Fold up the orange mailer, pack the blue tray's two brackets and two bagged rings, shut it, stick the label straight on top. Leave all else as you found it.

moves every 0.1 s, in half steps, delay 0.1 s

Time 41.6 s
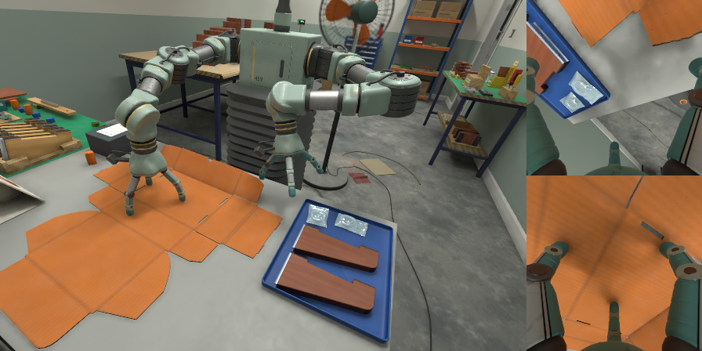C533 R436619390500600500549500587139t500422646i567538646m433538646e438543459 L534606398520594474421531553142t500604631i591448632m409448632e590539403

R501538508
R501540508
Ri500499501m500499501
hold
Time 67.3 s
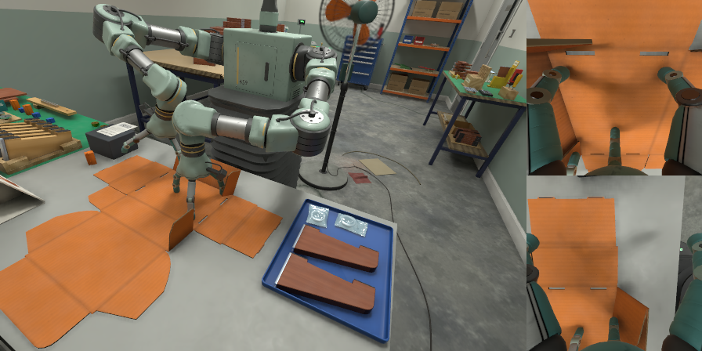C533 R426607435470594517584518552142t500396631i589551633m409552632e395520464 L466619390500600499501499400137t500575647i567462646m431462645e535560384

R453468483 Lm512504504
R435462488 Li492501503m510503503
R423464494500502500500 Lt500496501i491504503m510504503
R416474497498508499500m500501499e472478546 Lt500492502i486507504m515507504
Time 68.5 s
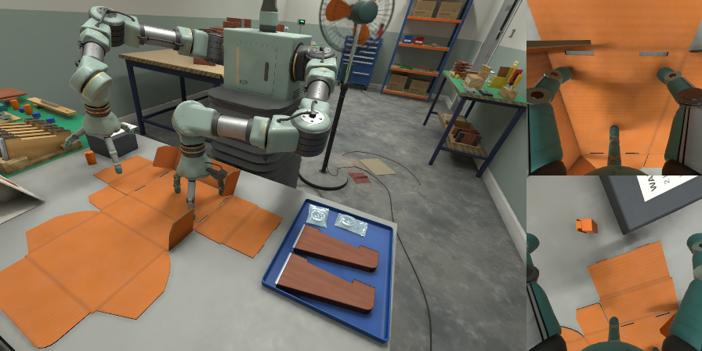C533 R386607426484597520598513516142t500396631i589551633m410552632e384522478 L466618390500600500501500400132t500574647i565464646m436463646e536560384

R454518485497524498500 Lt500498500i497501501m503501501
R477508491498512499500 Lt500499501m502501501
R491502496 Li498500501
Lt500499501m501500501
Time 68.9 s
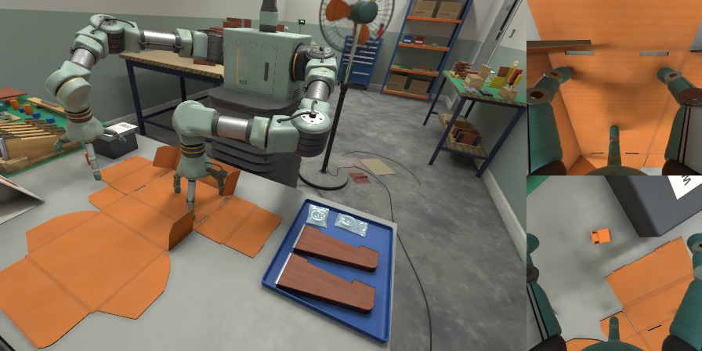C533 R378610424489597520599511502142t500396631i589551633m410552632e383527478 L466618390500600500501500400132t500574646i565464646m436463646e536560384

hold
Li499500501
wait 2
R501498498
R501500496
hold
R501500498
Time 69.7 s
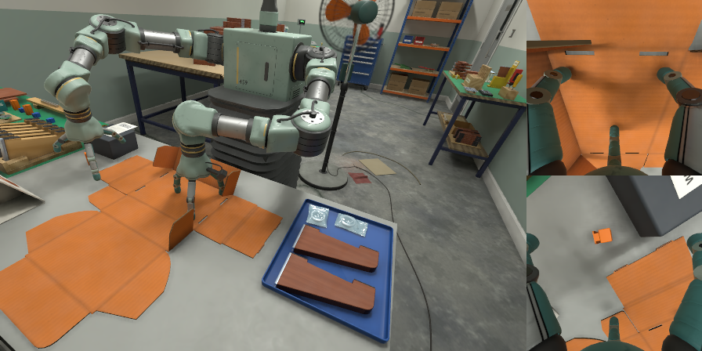C533 R378610424489597520599511502142t500396631i589551633m410552632e383527478 L466618390500600500501500400132t500574647i565464646m436463647e536560384

Lt500500501i499499501
hold
Lt500500499
Lt500500499
hold
Lt500500501
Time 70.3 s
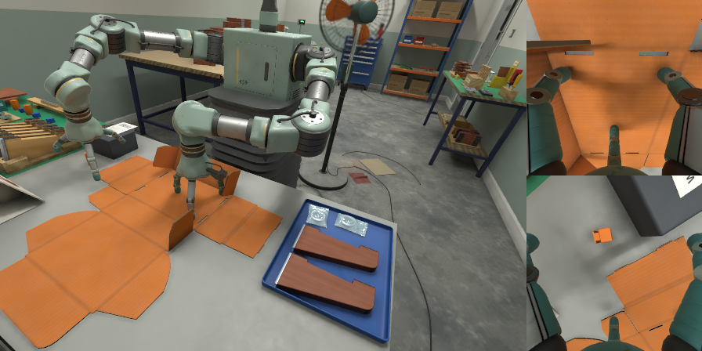C533 R378610423489597520599511502142t500396631i589551633m410552632e383527477 L466618390500600500501500400133t500574646i565463646m436463647e536560384

hold
hold
R504514498498500499500
R505530496497500498500
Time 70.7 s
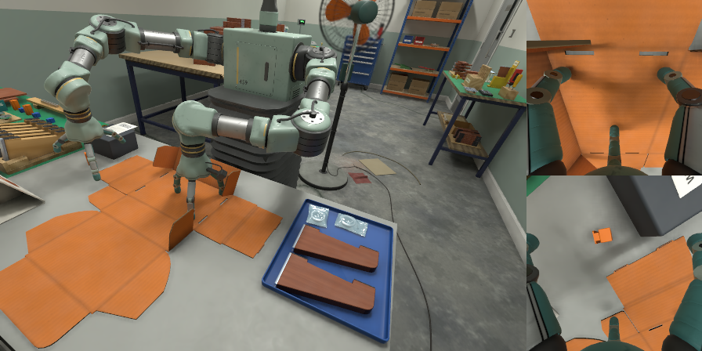C533 R378610424489597520599511502142t500396631i589551633m410552632e383527478 L466618390500600500501500400132t500574647i565464646m436463647e536560384

R507536497
R504532498
R504522498
R504518498
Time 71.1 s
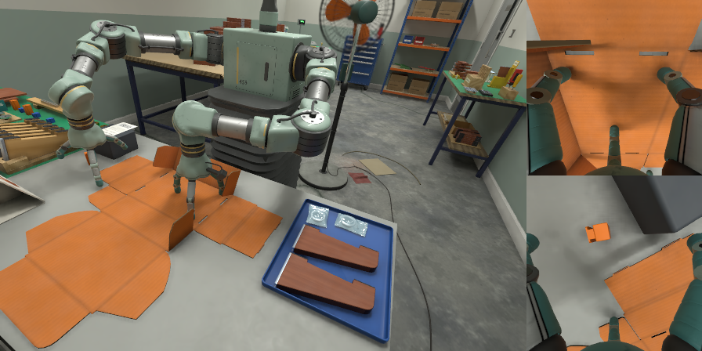C533 R379616423490598518599510501142t500396631i589551633m410552632e383531477 L466618390500600500501500400132t500574647i565464646m436463647e536560384

R505510496
R508504496
R512502494
R515502493m499501499
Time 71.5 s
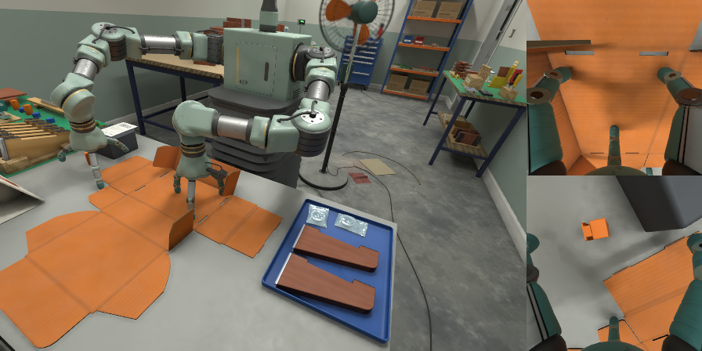C533 R380618423490598518599510501142t500396631i589551633m410551633e383532477 L466618390500600500501500400132t500574647i565464646m436463647e536560384

R516502492m499502499
R516502492
R515500493498498499500m496505496
R513494495497498498500m495507495
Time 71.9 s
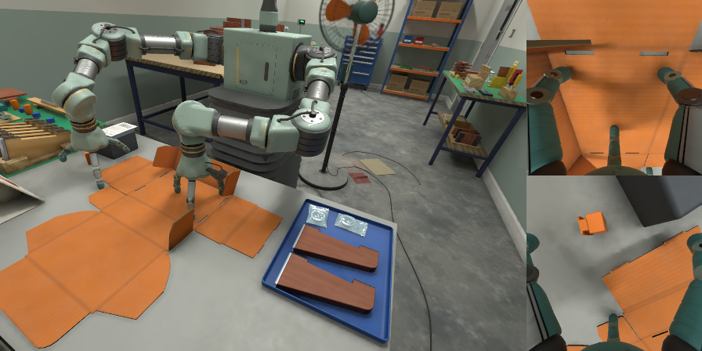C533 R381617422490598517599510500142t500396631i589551633m414547636e384532476 L466618390499600500501500400133t500575647i565464646m436464647e536560384

R512488497495498497500m493509493
R511478495m492511492
R513468495m491512490
R516458492500496497500m490513489
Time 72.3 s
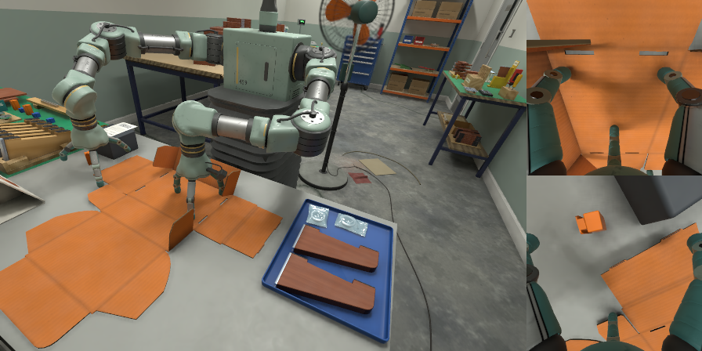C533 R382615422491599514600509499142t500396631i589551633m414546637e383532478 L466618390499600500501500400133t500575647i565464646m436463647e536560384

R521456488496496495500m489514487
R528456485492496494500m488515486
R537460480492496494500m487515485
R546462477m486515484
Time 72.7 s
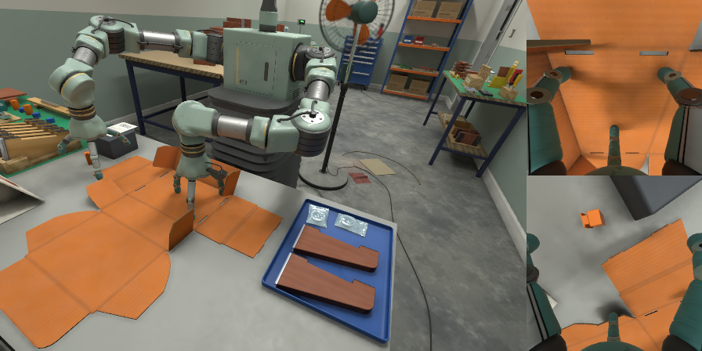C533 R385607420494599510600506499142t500396631i589551633m409555631e382527480 L466618390499600500501500400133t500575647i565464646m436464647e536560384

R550466472503496500500m491508489
R552468468505496503500t500501502i499500500m498500498
R546480459510484507500m502495502
R535494451513472509500t500503503i498499501m503494503
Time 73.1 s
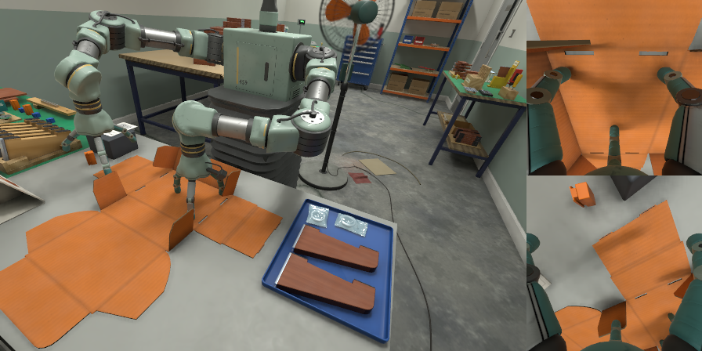C533 R394602414492599512600508503142t500397632i588551634m409555631e387523473 L466618390499600500501500400133t500574647i565463646m436463647e536560384

R527502445515462510500m504495503
R525504444515458510500t500505503i496497503m502498502
R526506443512456511500t500508505i490494507m506496505
R528510444511458513500t500509505i488493507m508496505
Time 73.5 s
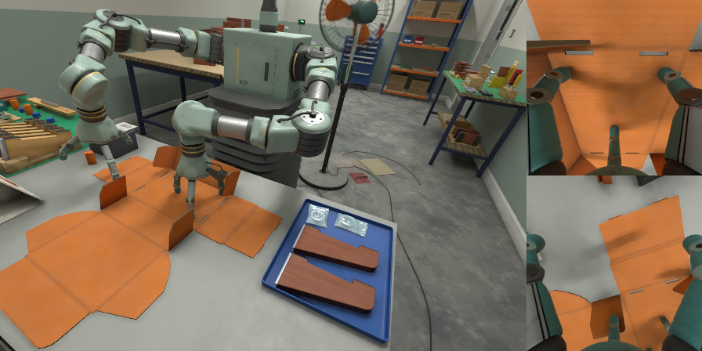C533 R397602406484597517596512525142t500401635i585549636m413550635e395523463 L466618390499600500501500400133t500574647i565463646m436463647e536560384

R528516447509462511500t500512506i485491508m513493507
R529520452507466510500t500508504i490494505m509495504
R527526463506474509500t500510505i489494506m514492507
R524530470503482507500t500496499i508505497m495503499
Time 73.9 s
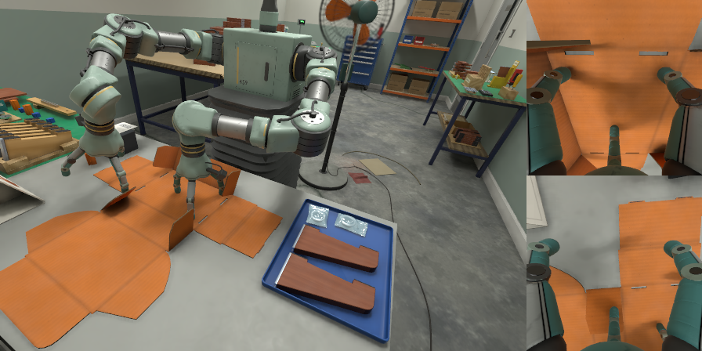C533 R402605396473595518587516547142t500414642i570540644m427542642e406525452 L466618390499600500501500400133t500574647i565463646m436463647e536560384

R521530481m491506497
R517520487498496499500t500497500i507504498m491506498
R509496494496500492500m495503498
R501472498492500487500t500505503m503498502
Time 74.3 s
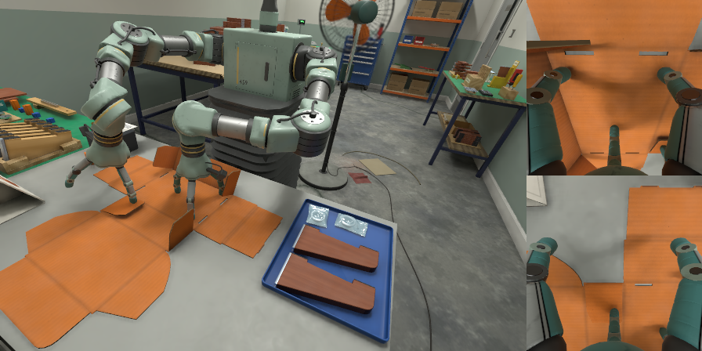C533 R406610393471594516584517552142t500411642i577545642m421546642e411529448 L466618390500600500501500400133t500574647i565463646m436463647e536560384

R500454500489500485500i496498502m506496503
R503448500487500483500t500506503i496498502m508495504
R510448497484500484500t500503502i496497503
R513452495483500483500t500505502i497498502m504498502
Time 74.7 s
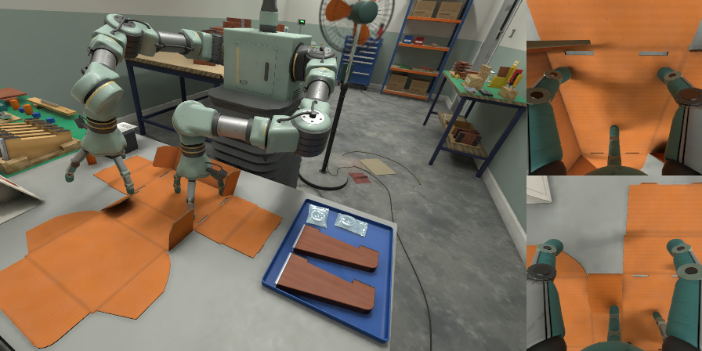C533 R406602392480597510585512551142t500417646i574543645m428542645e406525452 L466618390499600500501500400133t500574647i565463646m436463647e536560384

R515462493480498486500t500501501i497498502m504498501
R513476495481500492500t500505500i496498501m505497500
R512494497481500496500t500506500i496498500
R512506497481500499500t500506500i492496500m507496500
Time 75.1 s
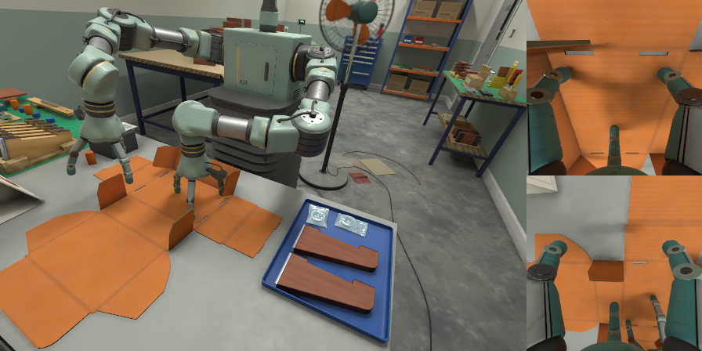C533 R409596391487599498586512550141t500422647i569540647m434538647e400521458 L466618390500600500501500400133t500574647i565463646m436463647e536560384

R511520498480498500500t500509500i491495500m504497500
R510526500480498500500t500509500i490494500m507496500
R510528500480498500500t500508500i497498500m504498500
R507526500483498500500t500506500i497498500m504498500
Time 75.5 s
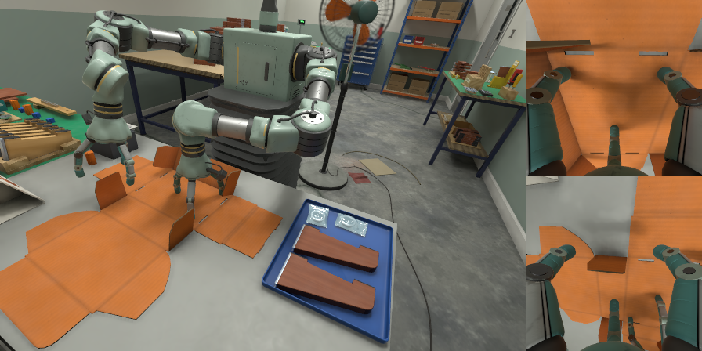C533 R411600391487598486585518549119t500433647i558534647m440534647e396523462 L466618390499600500501500400133t500574647i565463646m436463647e536560384

R507520500487498501500i496498500m504497500
R504514501490500500500t500499500i496498500m504497500
R506508499t500499500i497498500m503498500
R503502500t500501499
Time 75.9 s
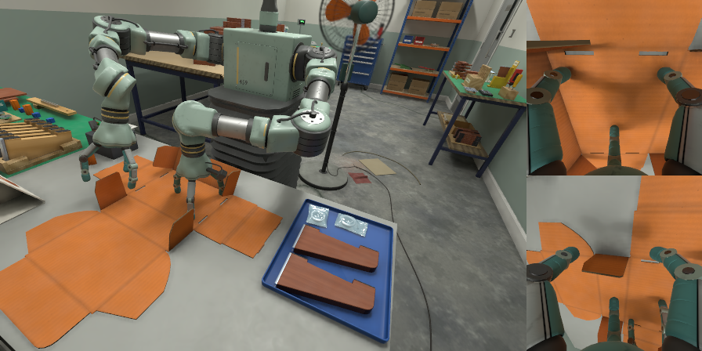C533 R412603390487597478585522548111t500436647i555532647m445531647e393527465 L466618390500600500501500400133t500574647i565463646m436463647e536560384

Rt500502500i495497501m506497501
Ri498499500m503499500
Rt500504500i497498500m504498500
Ri497498500m503498500
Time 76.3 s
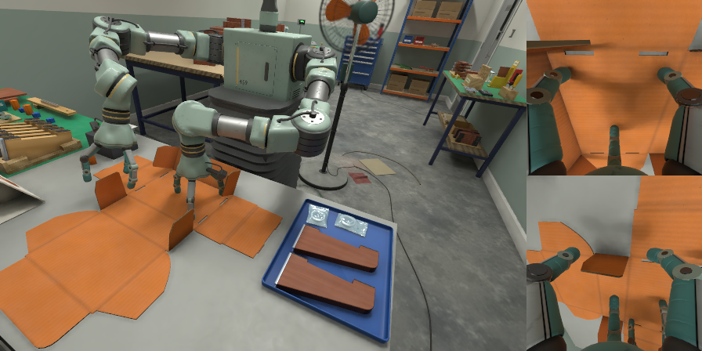C533 R412604390487597478585522548104t500438647i552530647m449529647e392527465 L466618390499600500501500400133t500574647i565463646m436463647e536560384

Rt500504500i497498500m504498500
Rt500503500i497498500m504498500
Rt500503500i497498500m504498500
Rt500503500i497498500m504498500
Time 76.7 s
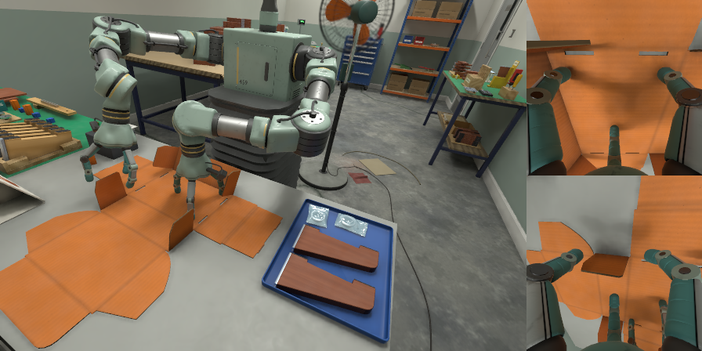C533 R412604390487597478585522547095t500443647i548528647m453527647e392527465 L466618390500600500501500400133t500574647i565463646m436463647e536560384

Rt500503500i497498500m504497500
Rt500503500i496498500m504497500
Rt500503500i496498500m504497500
Rt500504500i496498500m504498500
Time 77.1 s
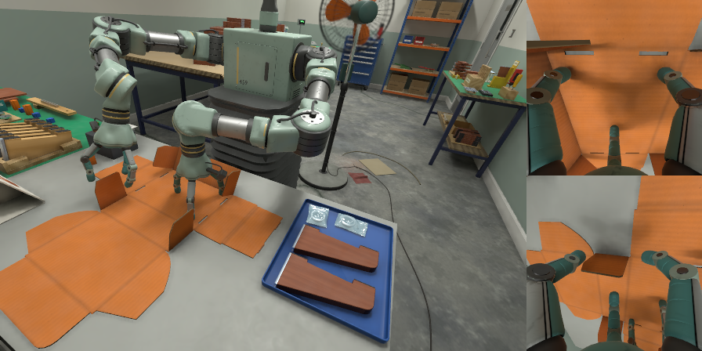C533 R412603390487597478585522547086t500447647i544526647m458524647e392527465 L466618390500600500501500400133t500574647i565463646m436463647e536560384

Rt500504500i496498500m505498500
Rt500505500i496498500m505498500
Rt500505500i496498500m504497500
Rt500505500i496497500m504497500
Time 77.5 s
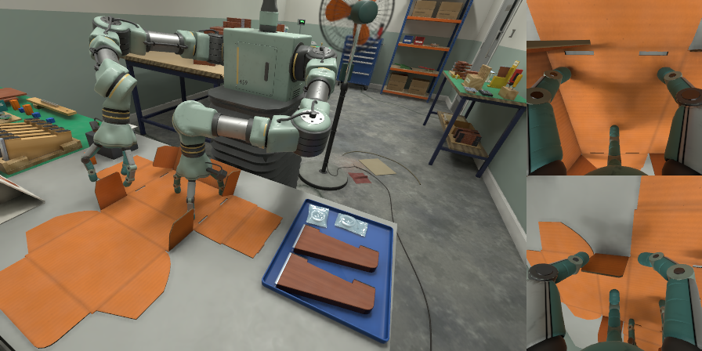C533 R412603390487597478585522547075t500452647i540523647m463522647e392527465 L466618390500600500501500400133t500574647i565463646m436463647e536560384

Rt500505500i495497500m505497500
Rt500505500i495497500m505497500
Rt500505500i495497500m505497500
Rt500505500i495497500m505497500
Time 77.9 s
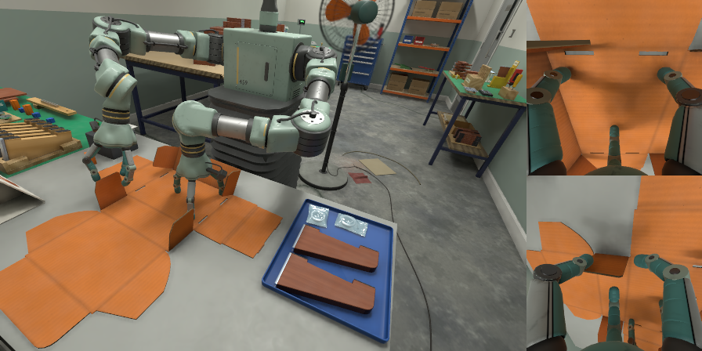C533 R412604390487597478585522547063t500458647i535520647m468518647e392527465 L466618390500600500501500400133t500574647i565463646m436463647e536560384

Rt500505500i495497500m505497500
Rt500505500i495497500m505497500
Rt500506500i495497500m505497500
Rt500506500i495497500m505497500
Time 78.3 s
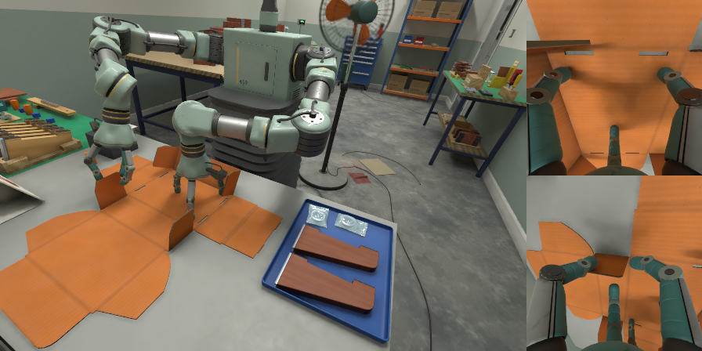C533 R412604390487597478585522547050t500465647i529516647m474515647e392527465 L466618390500600500501500400133t500574647i565463646m436463647e536560384

Rt500506500i494497500m505497500
Rt500506500i494497500m505497500
Rt500506500i494497500m505497500
Rt500506500i494497500m505497500
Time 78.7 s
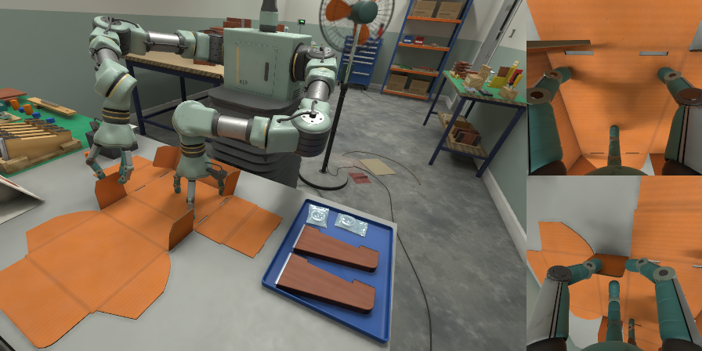C533 R412604390487597478585522547035t500473647i522513647m480511647e392527465 L466618390500600500501500400133t500574647i565463646m436463647e536560384

Rt500506500i494497500m505497500
Rt500506500i494496500m505497500
Rt500506500i494496500m505497500
Rt500506500i494496499m505497500
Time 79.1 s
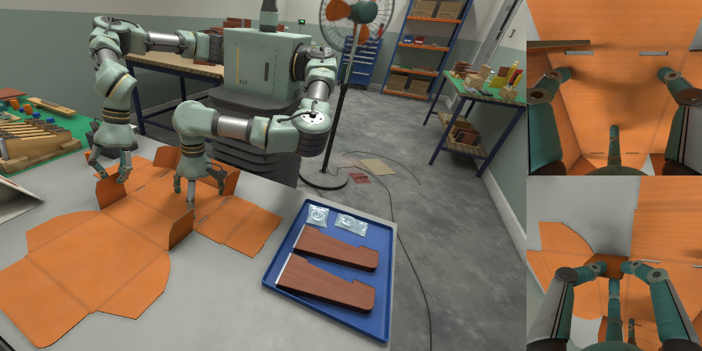C533 R412604390487597478585522547020t500480647i516509648m486508647e392527465 L466618390500600500501500400133t500574647i565463646m436463647e536560384

Rt500506500i494496499m506497500
Rt500506499i494497499m506497499
Rt500506500i495497500m506497500
Rt500505500i495497500m501499499
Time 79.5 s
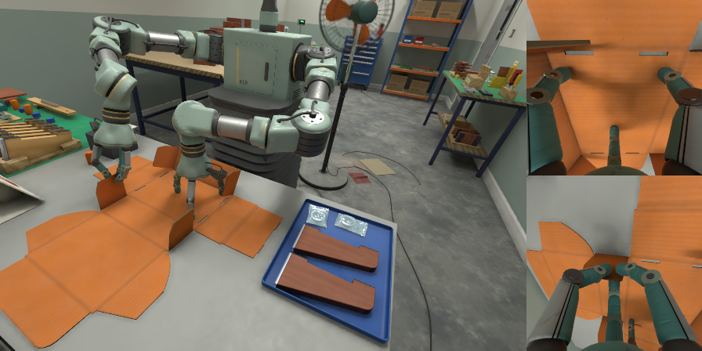C533 R412604390487597478585522548007t500487647i510505647m491505648e392527465 L466618390500600500501500400133t500574647i565463646m436463647e536560384

Rt500499500i494497499
Rt500504497i492497495m510494494
Rt500509494i488495491m517490490
Rt500513493i484492488m520489487
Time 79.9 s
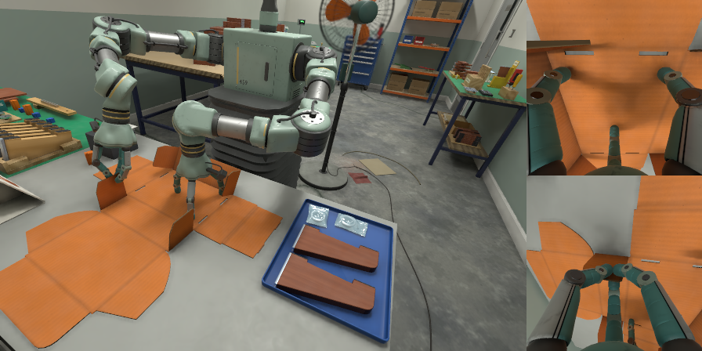C533 R412604390487597478585522548002t500490646i507502647m491505647e392527465 L466618390499600500501500400133t500574647i565463646m436463647e536560384

Rm519490488
R500498500i485494490
Rt500510495i485494491m518489488
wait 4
R499498502
hold
Ri485495491m519489487
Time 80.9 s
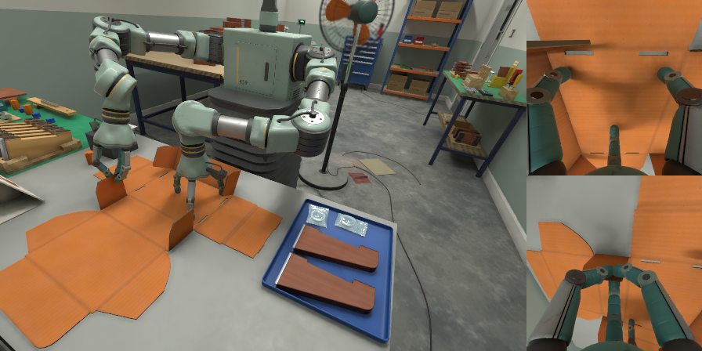C533 R412604390487597478585522547000t500491646i506501646m492504647e392527465 L466618390499600500501500400133t500574647i565463646m436463647e536560384

Rt500511494i485494490m519489488
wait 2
R504498505500498500500
R508496513500498497500
R513496524497498493500
R518496533496498492500
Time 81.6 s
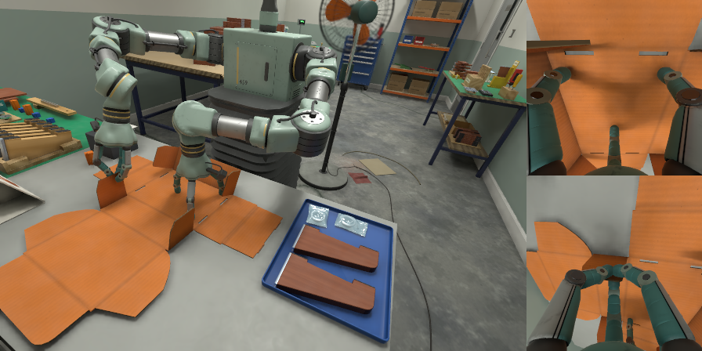C533 R412603392488597477585522548000t500491646i506501645m492504647e391527466 L466618390499600500501500400133t500574647i565463646m436463647e536560384

R521500540494496491500
R523504541495496489500e474502536
R523510541495496489500
R524516542497498490500
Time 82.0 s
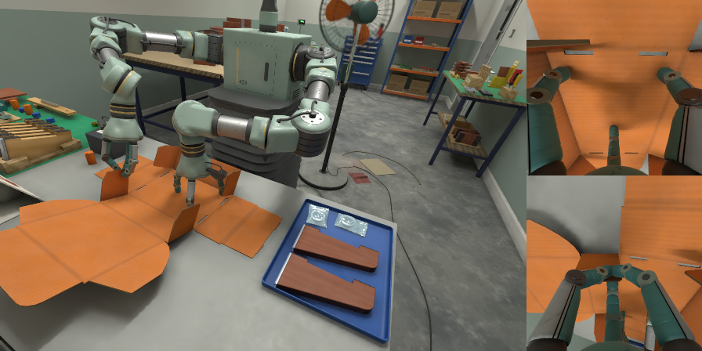C533 R415603397494596473585519549000t500491646i505500645m491502647e387527472 L465618390499600500501500400133t500574647i565463646m436462647e536560384

R524524539
R522530538
R522536535
R520540531
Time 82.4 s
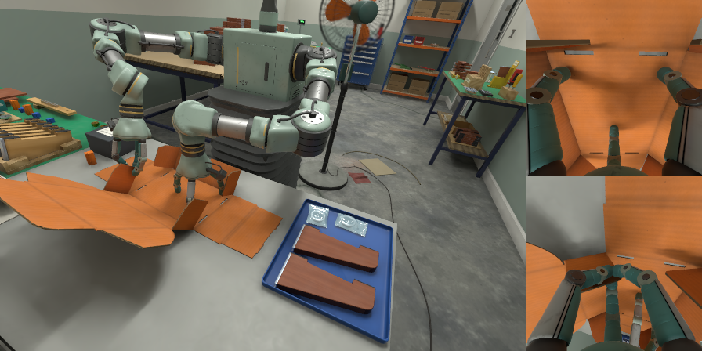C533 R419606403497595470585518549000t500491645i506500645m490501647e384529476 L466618390499600500500500400133t500574647i565463646m436463647e536560384

R516544526
R512548521
R507552515
R505554511 L508526503
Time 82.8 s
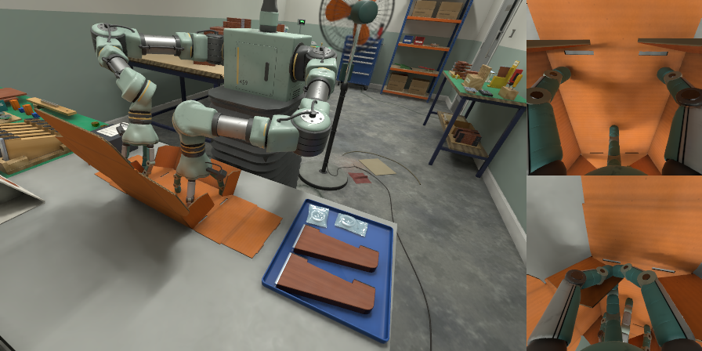C533 R422612408497596471585518549000t500492645i505501645m491502647e383532477 L466618390499600500500500400133t500574647i565463646m436463647e536560384

R501554506 L508490506t500501500i499499501m499500500
R500550503 L510448510t500503500i502498501m498498500
R502536501 L511406513t500505500i505497500m496497500
R503530507503500500500 L512380518t500503500i503498500m497498500
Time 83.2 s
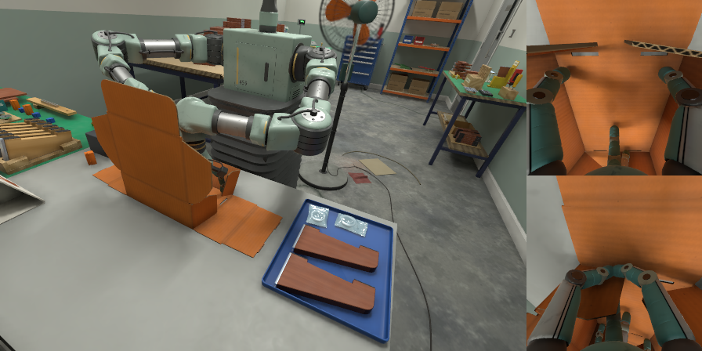C533 R422618408497596471585517549000t500492645i506501645m492503646e383537477 L467614391500600500500500400137t500577647i566462647m434462647e536558384

L517398534t500505500i504498500m496497500
Rm519492489 L524426552t500503500m497498500
L531468567t500505498i504498498m496498498
L534502569
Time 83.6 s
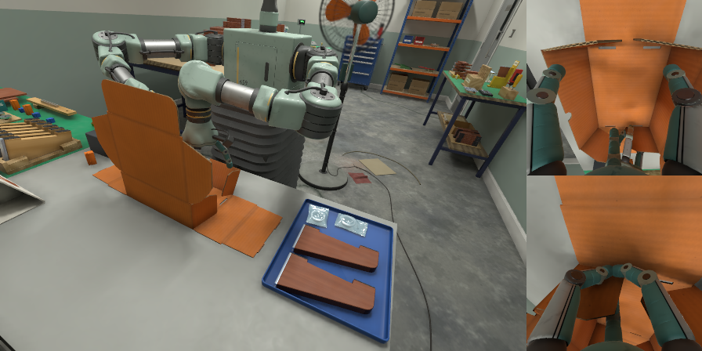C533 R422619408498595470585517549000t500491645i506500645m492502646e383538478 L470597398500600500500500400142t500582647i571459646m429459646e537547381

L522536545t500504497i504498497m496498497
L505550511t500502499i502499499m498499499
L486544475t500504498i504498498m496498498
R499528504503500502500 L472524453t500502499i502498499m498499499
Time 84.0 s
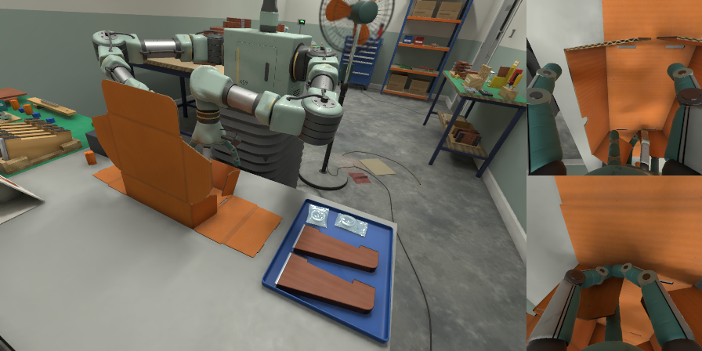C533 R422619408498595470585517549000t500491645i506500644m492502646e383538478 L473603404500600500501500400142t500587644i575457644m425457644e539551382

R501532506496502509500 L466508441t500503498i503498498m496498498
R503534507487504518500 L465502438i502499498
R504538508481504523500 L475500455
R503540507480504525500 Li500502500
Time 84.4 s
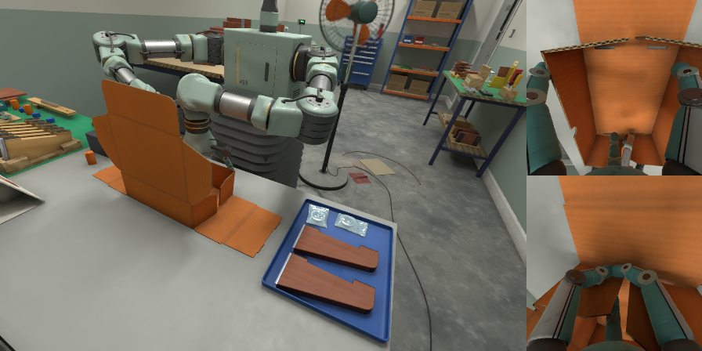C533 R422619409492593464584526547000t500491645i505500644m491502646e383538478 L468605395500600500501500400142t500590642i580453640m422455642e537551382

R503542507481504523500e516530477
R505542506482504519500e522508466 L501494498t500504497i501501499m497498497
R513544502485502514500e547456431 L513466502t500505497i503500498m496497496e500500500
R503542502493502510500e576404407 L529438504498500499500t500503498m498498498e520468492
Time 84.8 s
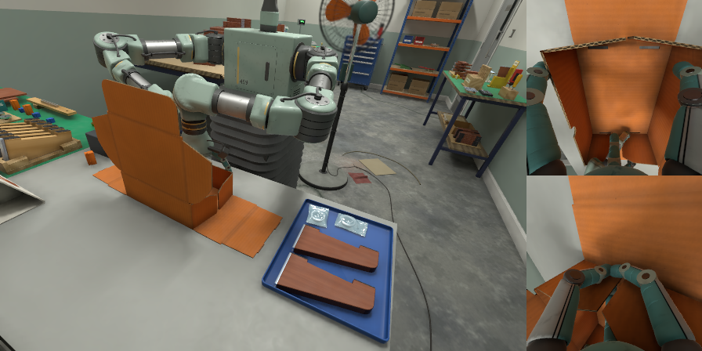C533 R423619409479585451581543540001t500488646i505497643m491499645e384539475 L467604393500600500501500400142t500592640i580453640m420454641e536550382

R495538504e573414419 L553430491498500496500t500504497i505498497m496497497e539450486
R491538506499500504500e547464452 L575450470497500493500i502498498m497499498e560446484
Re517514480 L593474453497500490500t500504496i503497497m496498496
L601488442495500489500t500502498i501498498
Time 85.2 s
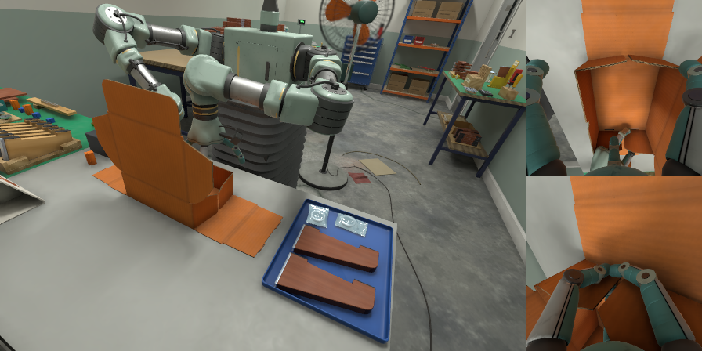C533 R423619409476583450580546539003t500487646i505496643m491498645e395521463 L477594390502600498501498400142t500597637i584452637m416452638e542544380

L604494437494500488500t500503498i503498498m497498497
L605496435492500487500t500504497i504498497m496498497
L607498434492500487500t500503498
L607498434494500488500t500503497i503499498m497498498
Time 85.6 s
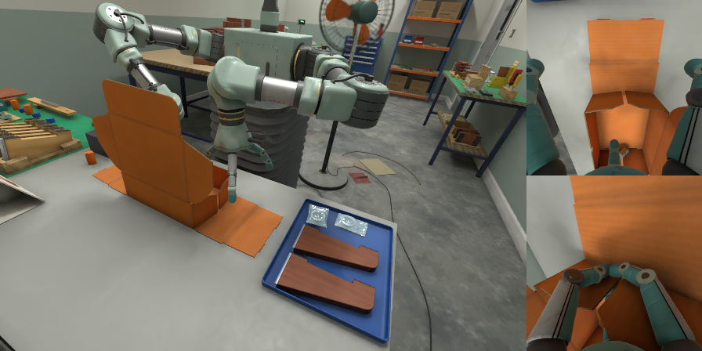C533 R423619409476583450580546539003t500487646i505496643m491498645e395520463 L496593379509599494500494400142t500601633i588449634m412450634e558539379

L604502434494500488500i502499499
L603506436495500489500t500501499
L600520436497500490500
L597534437
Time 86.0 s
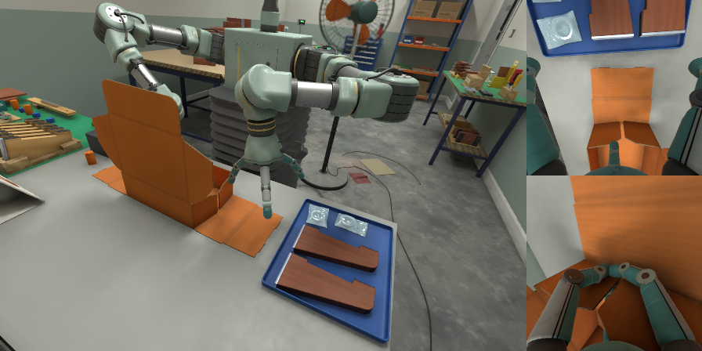C533 R423619409476583450580546539003t500487646i505496643m491498645e395520463 L516594367515598491500491400142t500603631i590448633m411448633e574535381

L593548436
L590556436
L586560438499500502500
L581556442
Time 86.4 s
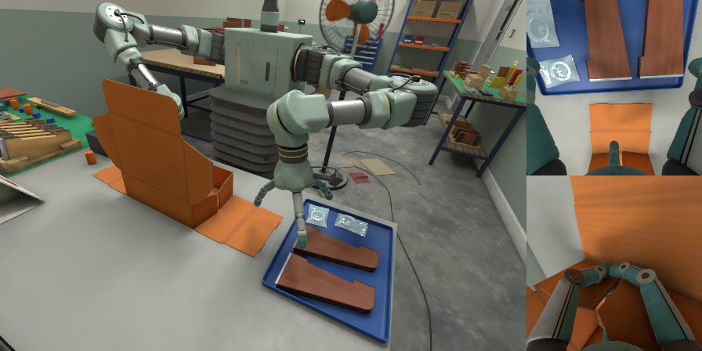C533 R423619409476583450580546539003t500487646i505496643m491498645e395520463 L533602356517598491500491400142t500603631i590448633m411448633e587538384

L565546453
L546532467500500500500
L522516484
hold
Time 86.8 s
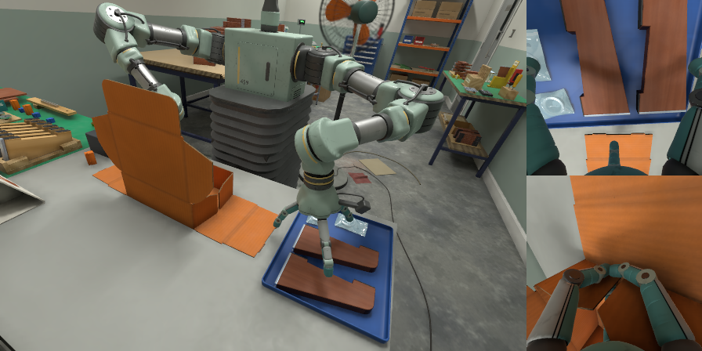C533 R423619409476583450580546539003t500487646i505496643m491498645e395520463 L544611348516598491500491400142t500603631i590448633m411448633e594542388

hold
L497498500
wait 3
L496498499
L493498500
hold
hold
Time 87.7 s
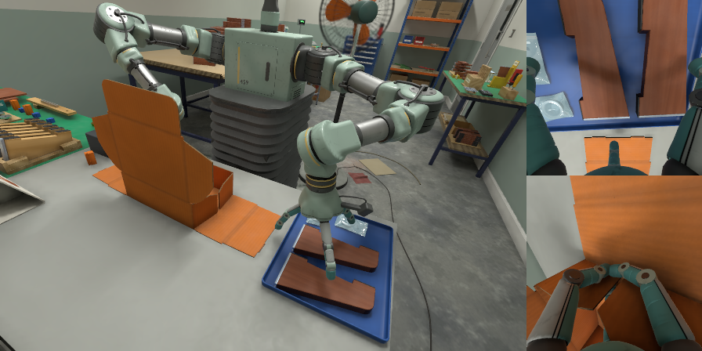C533 R423619409476583450580546539003t500487646i505496643m491498645e395520463 L545611347516598491500491400142t500603631i590448633m411448633e595543388

hold
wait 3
L493514503
L492528504498498499500
L494536505
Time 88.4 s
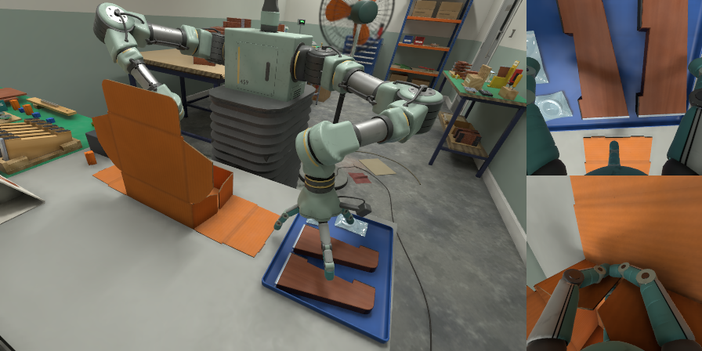C533 R423619409476583450580546539003t500487646i505496643m491498645e395520463 L544612348516598491500491400142t500603631i590448633m411448633e594543388

L495530504
L496522502
L496518502
L494510501
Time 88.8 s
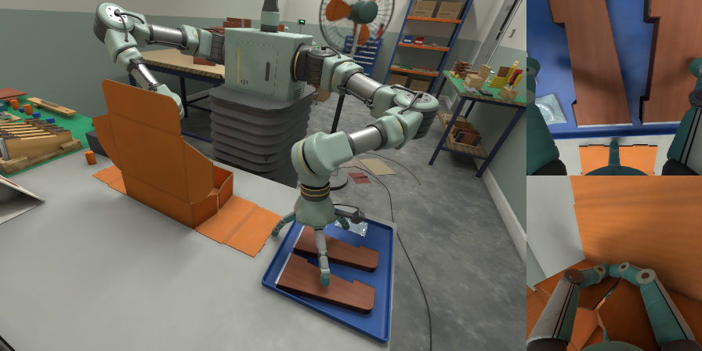C533 R423619409476583450580546539003t500487646i505496643m491498645e395520463 L543618348516598491501490400142t500603631i590448633m411448633e593546387

L492506504
L488504506
L484504508
L483504510m498500499
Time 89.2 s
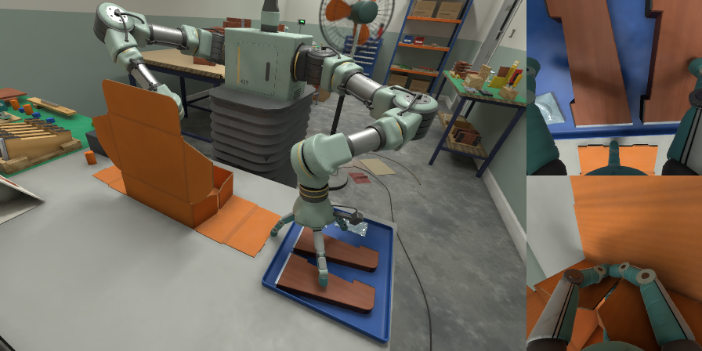C533 R423619409476583450580546539003t500487646i505496643m491498645e395520463 L542618349515598491501490400142t500603631i590448633m412448633e593547387

L483504510
L484502508503500500500m494498497
L487502508505500503500m492497495
L491498506507500507500m490496493
